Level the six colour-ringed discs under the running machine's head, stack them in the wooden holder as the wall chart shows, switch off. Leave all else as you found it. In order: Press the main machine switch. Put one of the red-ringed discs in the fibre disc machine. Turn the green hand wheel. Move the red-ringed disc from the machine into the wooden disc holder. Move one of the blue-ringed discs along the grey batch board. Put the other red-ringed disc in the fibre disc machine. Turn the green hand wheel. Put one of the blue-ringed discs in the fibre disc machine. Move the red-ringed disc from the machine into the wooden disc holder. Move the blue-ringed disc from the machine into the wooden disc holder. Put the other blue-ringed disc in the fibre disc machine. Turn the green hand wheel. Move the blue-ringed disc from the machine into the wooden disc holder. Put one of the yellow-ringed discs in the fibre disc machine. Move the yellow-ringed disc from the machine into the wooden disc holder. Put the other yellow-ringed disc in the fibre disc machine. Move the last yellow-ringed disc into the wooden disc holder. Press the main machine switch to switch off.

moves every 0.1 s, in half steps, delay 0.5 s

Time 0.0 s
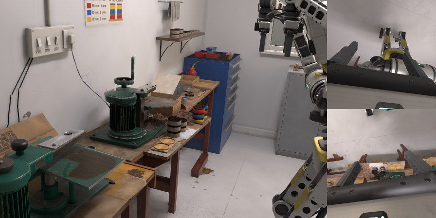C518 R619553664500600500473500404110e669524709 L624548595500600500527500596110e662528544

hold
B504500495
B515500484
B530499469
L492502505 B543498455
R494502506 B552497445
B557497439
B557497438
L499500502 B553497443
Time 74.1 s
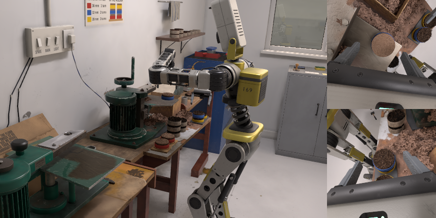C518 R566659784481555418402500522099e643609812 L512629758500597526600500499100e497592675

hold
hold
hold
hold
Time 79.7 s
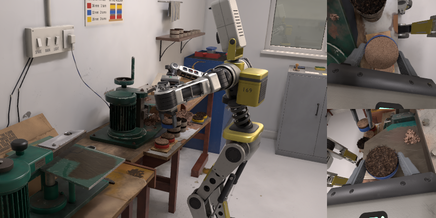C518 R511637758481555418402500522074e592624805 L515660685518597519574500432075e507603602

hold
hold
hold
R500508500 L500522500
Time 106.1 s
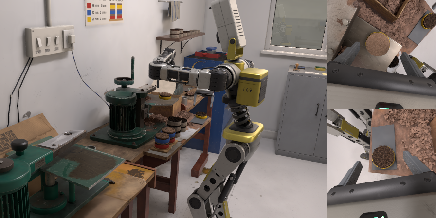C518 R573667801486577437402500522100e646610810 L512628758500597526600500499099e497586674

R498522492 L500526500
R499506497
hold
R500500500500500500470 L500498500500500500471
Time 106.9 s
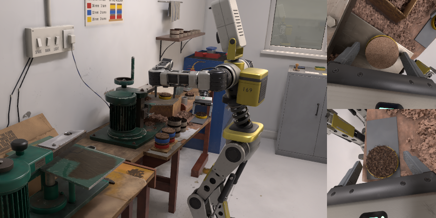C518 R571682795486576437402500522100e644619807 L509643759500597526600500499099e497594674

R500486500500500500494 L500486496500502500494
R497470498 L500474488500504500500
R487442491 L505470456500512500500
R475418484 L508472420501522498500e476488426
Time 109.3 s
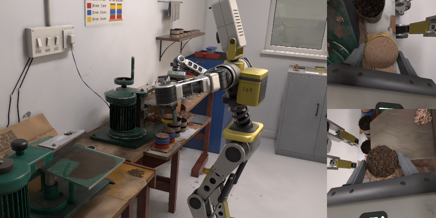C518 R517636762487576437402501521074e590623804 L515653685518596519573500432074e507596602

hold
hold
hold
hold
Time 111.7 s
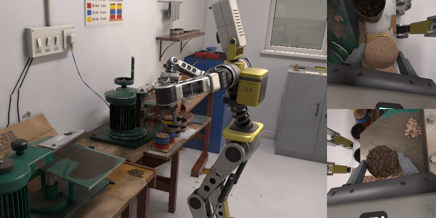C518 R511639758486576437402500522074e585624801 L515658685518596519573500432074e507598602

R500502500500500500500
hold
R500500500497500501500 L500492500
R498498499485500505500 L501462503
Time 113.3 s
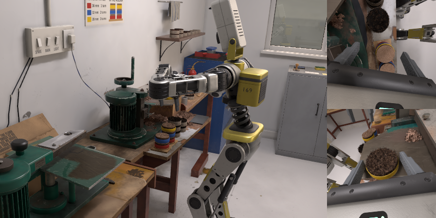C518 R511642757479531407403500522084e593638795 L515640695518597519573500432100e500594613

R476500504493510500500
R455500512500518500500
R436500519500526500500
R430500524501530498500
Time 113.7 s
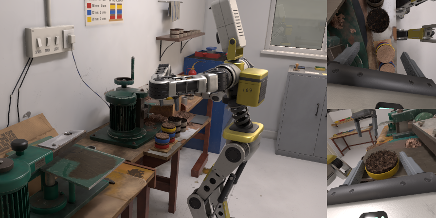C518 R511641757478503403403499522084e592643789 L515640695518597519573500432100e500594613

R431500527501530498500
R433500531500530500500
R435500535502530501500
R437500540502528501500
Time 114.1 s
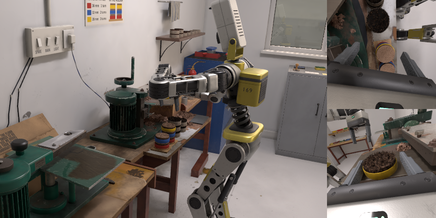C518 R502641759465499406406500535084e589643787 L515640695518597519573500432100e500594613

R447502535500524500500
R494500501500504500500
R544500464500480500500
R569500451500468500500e528510508
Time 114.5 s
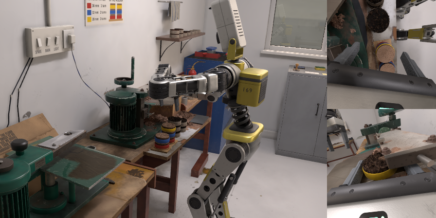C518 R487641766445500416416500555084e584641785 L515640695518597519573500432100e500594613

R572500454500466500500
R575502460500466500500
R576500463500468500500 L500498507500498500500
R577500468500468500500 L499486539500486500500
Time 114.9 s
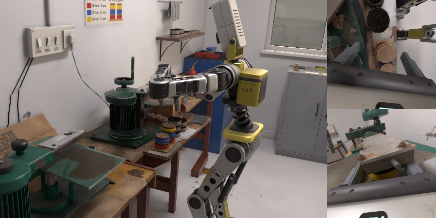C518 R485641766443500418418500557084e583641785 L515640695518597519573500432100e500594613

R574494481501472498516 L495474575500474500500
R547474516508490495500 L496472592500470500500
R520450546516508494500 L496474595500468500500
R532450554521514492500 L495478594500468500500
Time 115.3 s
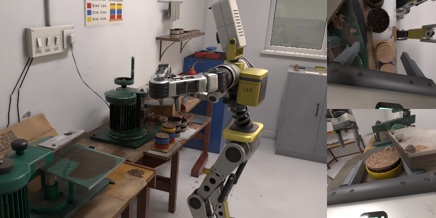C518 R501641757465500406406500535084e589643786 L515640695518597519574500433100e499594613

R556462550523516491500 L495482594500468500500
R570470547520516491500 L495486597502468501500e494480591
R575474543519516493500 L495488597502468501500
R576476541521516492500 L494488596502468501500
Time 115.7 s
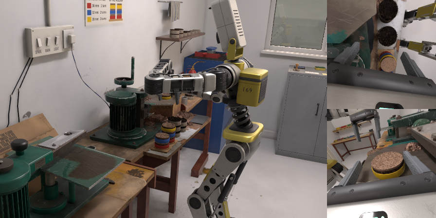C518 R512636760473507404404501528100e595642792 L514634714513597522587500450100e493592632

R576476541521516492500 L494488596500470500500
R576474544520514491500 L494488596500470500500
R571476541517512492500 L495490587502470501500
R544486523510508495500 L497494553502482501500
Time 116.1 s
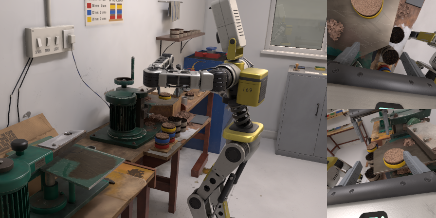C518 R526628770462525411408502540100e614636801 L513631735507597525596500473100e492588652

L498498518502494501500
hold
hold
hold
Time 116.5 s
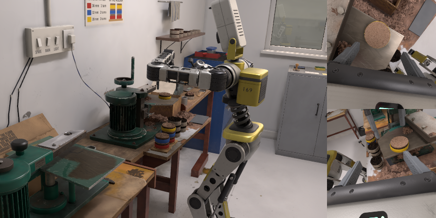C518 R543623779454541421414500550100e634626807 L512629756501597525600500496100e496586672

hold
hold
hold
hold
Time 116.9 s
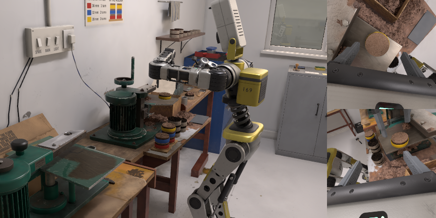C518 R545622780454542422414500551100e636625807 L511628758500597526600500499100e497585674

hold
hold
hold
hold
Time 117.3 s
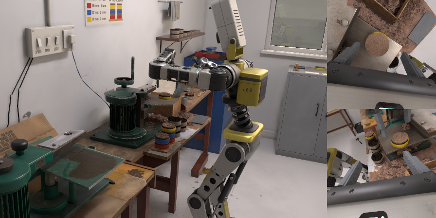C518 R545623780454542422414500551100e636625807 L512628758500597526600500499100e497585674

L490538505
L479574510
L486574508e501530503
L496550502
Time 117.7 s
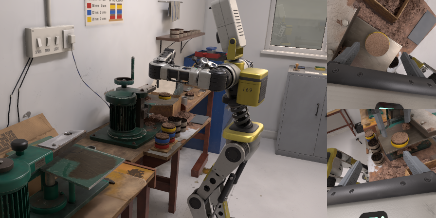C518 R545623780454542422414500551100e636625807 L512628758500597526600500499100e497585674

L500524500
R500498500
hold
L500498500500500500471
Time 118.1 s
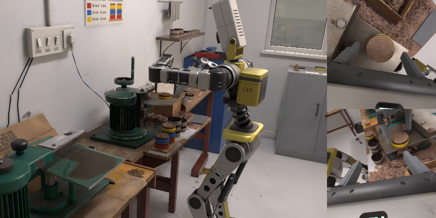C518 R544623780454542422414500551100e636625807 L509640759500597526600500499100e497591674

hold
hold
L500500500500500500494
hold
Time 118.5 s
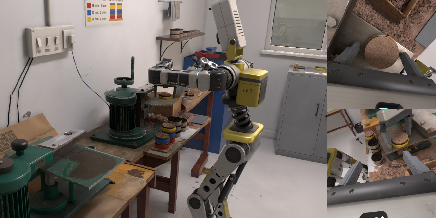C518 R545622780454542422414500551100e636625808 L509643759500597526600500499100e497592674

hold
L500498500
L500486496
L500472486500504500500
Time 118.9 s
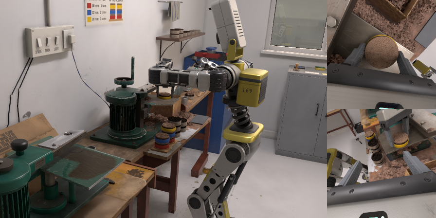C518 R545622780454542422414500551100e636625808 L509643759500597526600500499075e497592674

L500468452500512500500
L500474417500520500500
L501486398500524500500
L503500395498524499500
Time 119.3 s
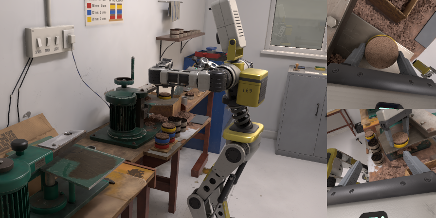C518 R545622780454542422414500551100e636625808 L509642759500597526600500499075e497592674

L503508395498524499500e492504400
L501508394498526499500
L501510394498526499500
L503514395498524499500
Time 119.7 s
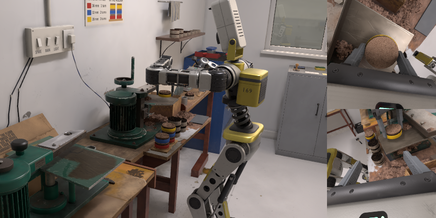C518 R545622780454542422414500551100e636625808 L509637744503596526599501486075e492591659

L502518397498520499500
L500520396498520499500
L502522397500520500500
L501522398500518500500
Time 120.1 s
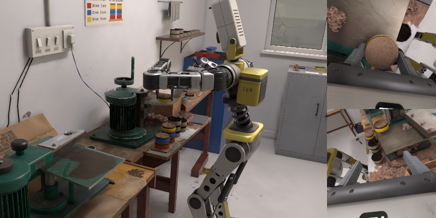C518 R545622780454542422414500551100e636625807 L509638720508596525594501467075e492592636

L501524398498518499500
L501526401498522499500
L500536410499528502500
L501542425499530502500
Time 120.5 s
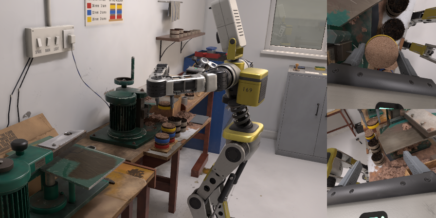C518 R544622780454542422414500551100e636625807 L509642697512596523588500453075e500594613

L501526458500520500500
L499508487
hold
L500500500
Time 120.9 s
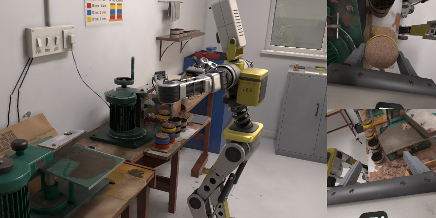C518 R545622780454542422414500551100e636625807 L509649676516597521579500438075e514593594

hold
hold
hold
hold
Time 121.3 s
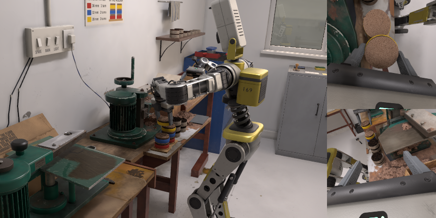C518 R545622780454542422414500551100e636625807 L510652670518597519573500432075e517593590

hold
hold
hold
hold
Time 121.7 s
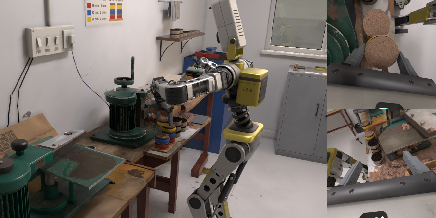C518 R545622780454542422414500551100e636625807 L510652670518597519573500432075e517593590

hold
hold
L492508479
L485518460
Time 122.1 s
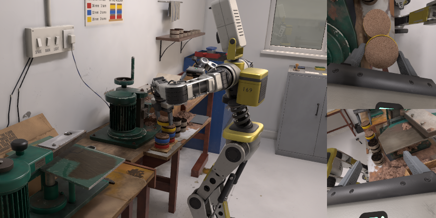C518 R545622780454542422414500551100e636625807 L510652670518597519573500432075e517593590

L490530467
L496540488
L498546499
L500544500
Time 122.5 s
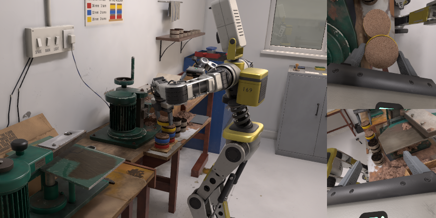C518 R545622780454542422414500551100e636625807 L509653669518597519573500432075e519592589

L500530500
L500514500500500500525
hold
hold
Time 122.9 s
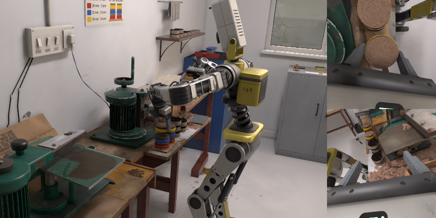C518 R545622780454542422414500551100e636625807 L507661664518597519573500432075e521593587

hold
L499496502502498501500
L496472502508488505500
L492446502518478509500
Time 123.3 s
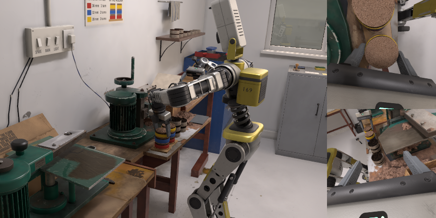C518 R545622780454542422414500551100e636625807 L507666664518597519573500432099e520594588

L488436500521474511500
L483436496521474511500
L475438494523476512500e561480468
L470440491524476511460e563488471
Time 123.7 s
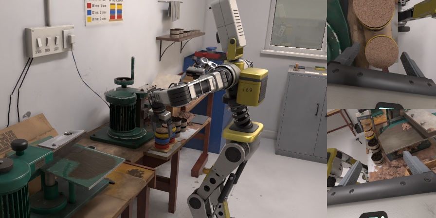C518 R544622780454542422414500551100e636625807 L507663665515596523576503435100e522593586

L468442487522474510460
L467442484521474511460
L466442483523474512460
L464442482523474512460
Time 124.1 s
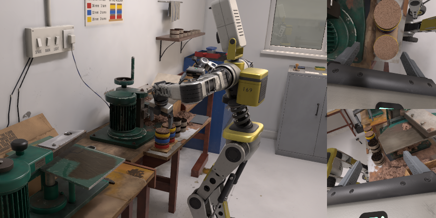C518 R545622780454542422414500551100e636625807 L503649664500592540586520452100e535587579

L461442483521476511479
L461440483522476510500
L462440481524474511500
L463442479523474512500e538510496
